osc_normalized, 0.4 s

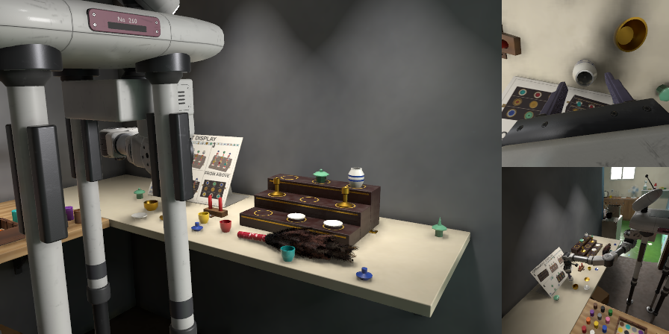R 683 450 87, -1 0 -100, -53 85 0, 69. Base. Camera -444 -776 485, 78 59 -20, 60 -80 -2

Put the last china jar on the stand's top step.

[0.005, -0.003, -0.262, 0.000, 0.000, 0.000, -0.26, 0.000, 0.000, 0.000]
